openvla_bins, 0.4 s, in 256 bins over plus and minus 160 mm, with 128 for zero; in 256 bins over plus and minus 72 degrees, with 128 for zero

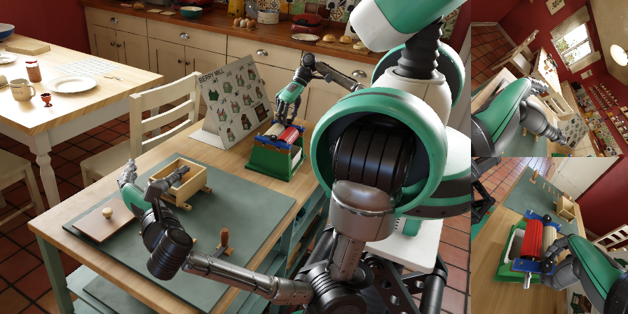R 195 -138 1364, -5 85 53, -74 32 -59, 34, tips 15 23 125, 24 72 126, 7 70 125, -10 40 66, -21 39 59. L -159 22 742, 24 -56 79, 97 7 -24, 96, tips 15 12 123, 21 -106 124, 4 -106 125, -13 -107 122, -28 -104 102. Base. Camera 738, 5 -85 -52

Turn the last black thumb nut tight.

128 128 128 128 130 130 67 128 127 127 128 122 128 128 123 128 128 128 128 128 128 128 128 128 128 128 128 128 255 128 128 128 128 128 128 128 128 128 128 128 128 128 128 128 128 128 128
